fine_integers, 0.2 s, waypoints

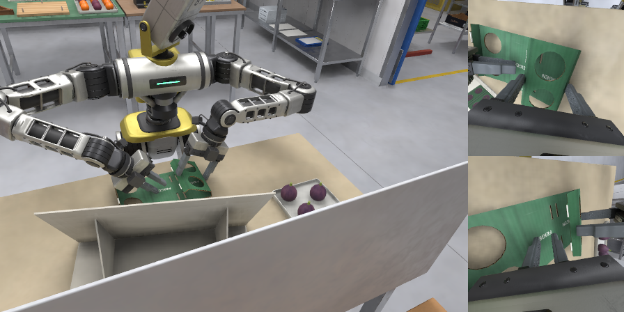R 366 -104 24, -2 67 -74, -3 74 67, 23. L 362 2 41, 1 -43 -90, -2 90 -43, 82. Base. Camera 1113 -237 712, -71 35 -61, 39 92 7
36622,-10363,2421,496,-29252,-11241,2256,36224,234,4087,-383,30567,-6974,8212,0,0,0

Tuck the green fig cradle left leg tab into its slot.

36475,-10163,1514,487,-29179,-11158,2435,36281,317,3989,-357,30579,-6991,7212,3,3,0
